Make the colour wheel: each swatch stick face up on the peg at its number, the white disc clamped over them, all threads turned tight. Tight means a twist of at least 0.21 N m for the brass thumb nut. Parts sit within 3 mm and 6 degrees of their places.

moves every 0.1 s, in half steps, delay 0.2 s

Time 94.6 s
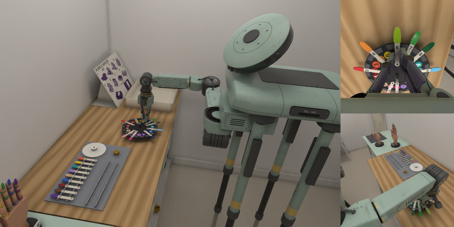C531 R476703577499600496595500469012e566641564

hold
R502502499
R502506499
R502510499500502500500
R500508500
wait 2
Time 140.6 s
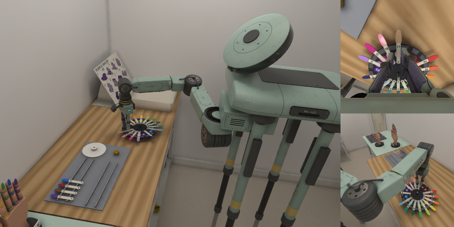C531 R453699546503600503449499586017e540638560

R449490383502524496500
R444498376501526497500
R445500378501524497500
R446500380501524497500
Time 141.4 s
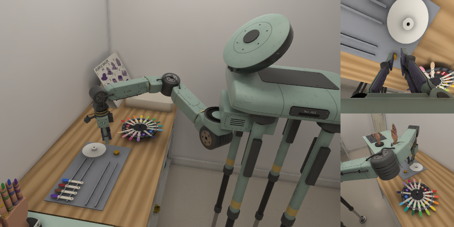C531 R433693501509600502479500598017e507632542

R447500377501524497500
R444504376501524497500
R447514384499524498500
R454530398499520498500
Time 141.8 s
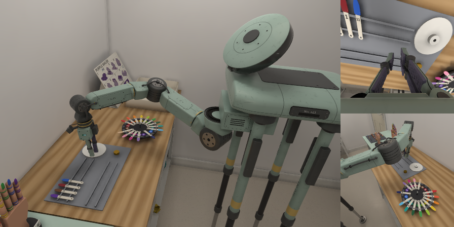C531 R421693475512599500497500600017e490633524

R464546416500516500500
R475552447500512500500
R488552474
R496538493
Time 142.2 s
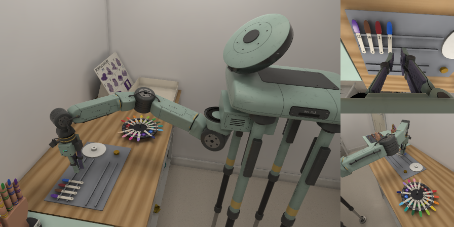C531 R412699453514599499512500599017e478638504

R500522500
R498508501
hold
hold
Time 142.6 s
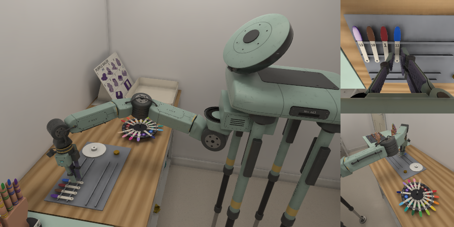C531 R411707449514599498515500599017e477643501

hold
R501510502
R500518500
R500520500
R500514500
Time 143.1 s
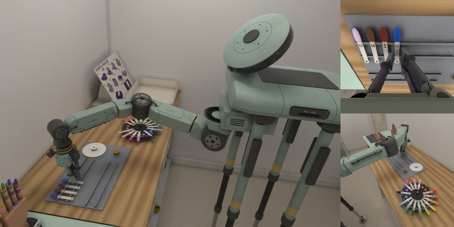C531 R410707450514599498514500599017e477643502

hold
hold
R500504500500502500493
hold
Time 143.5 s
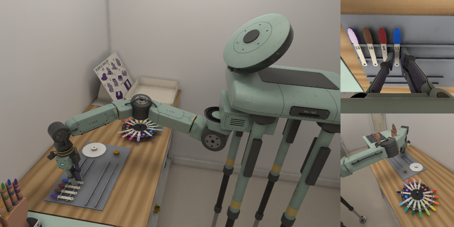C531 R410710450514599498514500599017e476644502

hold
hold
hold
R499502498500500500497
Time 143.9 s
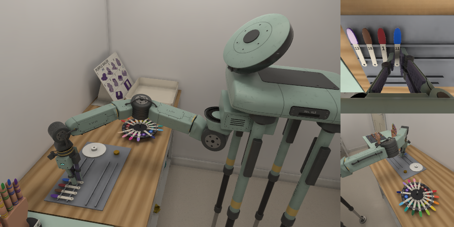C531 R410710450514599498515500599012e476644502

hold
hold
R500492500
R503480501498498501500
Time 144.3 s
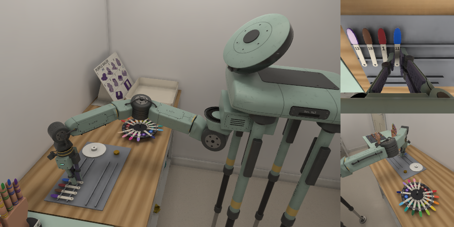C531 R410710450514599498515500599012e476644502

R508456509498490501500
R518440524500480500500
R539436551501460502500
R558440577499440503500
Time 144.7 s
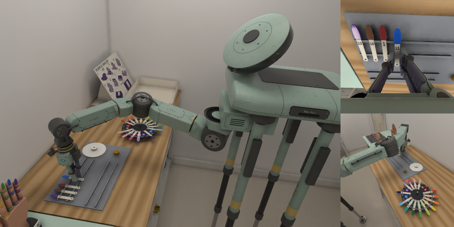C531 R411704451514599498511500599011e477642503

R574456600499424503500
R583476611499414503500
R588492614500408500500
R588498614500406500500
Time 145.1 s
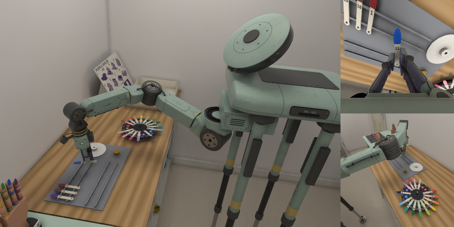C531 R424694468510599504467500594011e486634518

R589500616498406501500
R588502614497408499500
R587502613497408499500
R588502614499408498500e627534579
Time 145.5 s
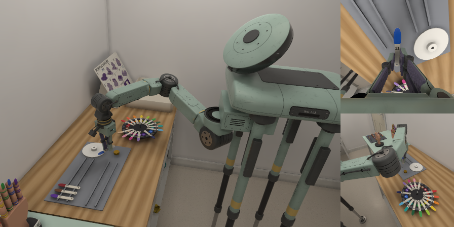C531 R442693491504600508416499554011e506633541

R586502616499408498500e634538567
R588502614498408497500
R588502614498406497500
R586500611498408497500
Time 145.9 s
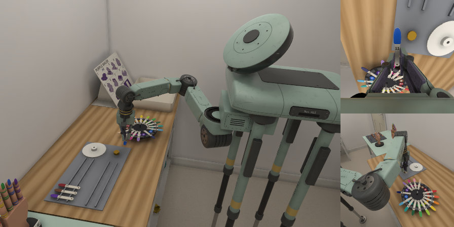C531 R460693515498600508400499491011e532638558

R583500611498412497500
R582502606498416497500e622526503
R570506591499428498500e604502493
R551510567501444497500e571496491
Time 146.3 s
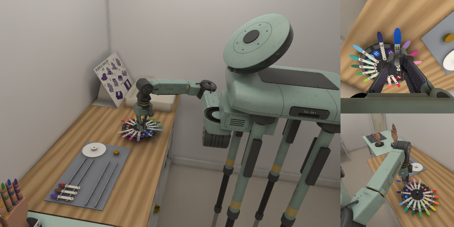C531 R477693538496600504425499433011e561647565

R527522537501468497500
R511532517501484497500
R503538505
R501538502
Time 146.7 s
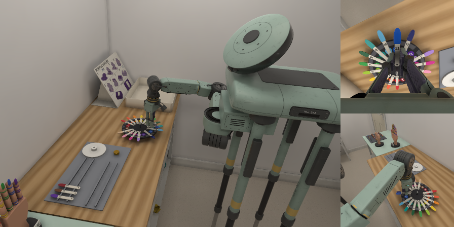C531 R486696550496600502452499412011e577649564

R500528500
R499516498
hold
hold
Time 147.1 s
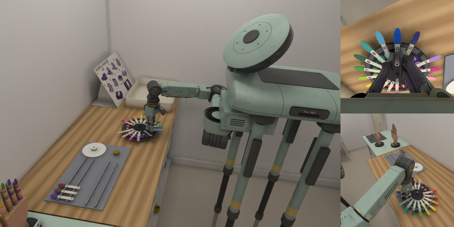C531 R487703550496600502453500412011e577652564

hold
R500502500
R500506500
R500508500
R500508500
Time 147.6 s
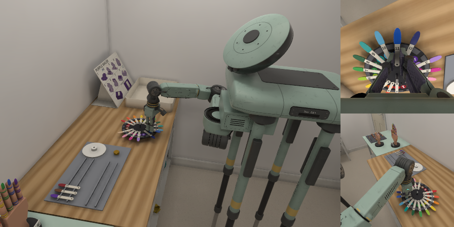C531 R486703550496600502453500412011e577653564

hold
hold
hold
R500500500500500500505
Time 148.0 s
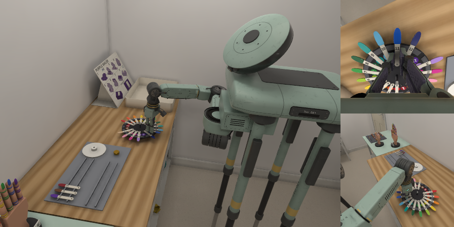C531 R487705550496600502453500412011e577653564

hold
hold
hold
hold
hold
